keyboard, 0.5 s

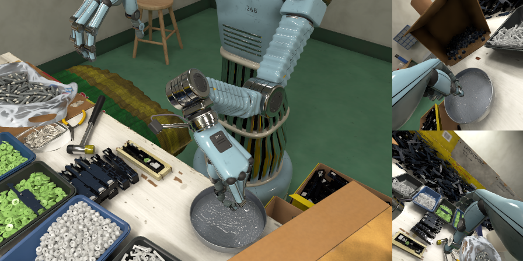R -165 308 650, 0 100 0, -65 0 -76, 108, tips 16 23 126, 25 155 127, 7 155 127, -11 156 122, -28 156 103. L 65 567 449, -4 100 5, -63 -7 77, 0, tips 18 -78 126, 18 -97 127, 7 -72 70, -10 -64 58, -22 -63 51. Camera 626, 0 64 76, 100 -1 0

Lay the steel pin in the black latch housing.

L> a42 r7 w34 e21 thumb 0 -5 -1 index 1 5 -1
